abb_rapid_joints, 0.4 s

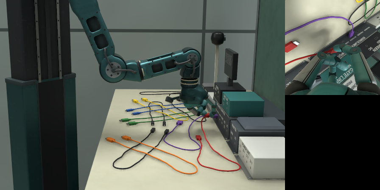R joints -48 15 90 0 -104 -35, 345 381 65, 7 65 -76, 8 76 65, 25, tips 0 30 106, 10 6 148, -17 10 153. Torso joints 791. Base. Camera 1123 -859 480, -64 73 -23, 75 66 1
MoveAbsJ [-48.4,14.5,90.0,0.1,-104.0,-35.3], vmax, fine, tool0;
g_MoveTo 24.9;
Set_thumb [0.0,30.0,106.5];
Set_index [10.4,6.0,148.4];
Set_middle [-17.5,10.1,153.3];
Set_torso [791.4];
Set_base [0.0,0.0,0.0];

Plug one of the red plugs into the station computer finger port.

MoveAbsJ [-62.9,15.2,90.5,0.5,-104.8,1.2], vmax, fine, tool0;
g_MoveTo 10.1;
Set_thumb [0.0,29.8,107.2];
Set_index [-3.3,-1.8,138.6];
Set_middle [-1.8,1.3,145.6];
Set_base [-0.1,0.0,0.0];
